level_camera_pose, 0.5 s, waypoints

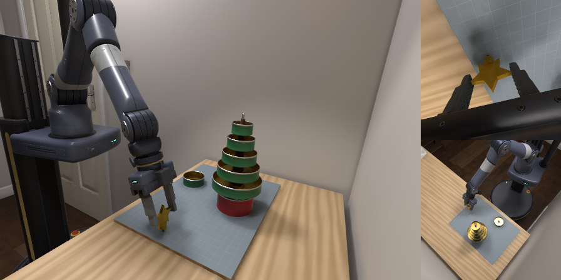R -99 335 470, 27 95 -15, 48 0 88, 59. Camera 1177, 2 28 96, 100 -6 0
R475584367527595485548500588059

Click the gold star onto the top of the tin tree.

R493544378527595485548500588049
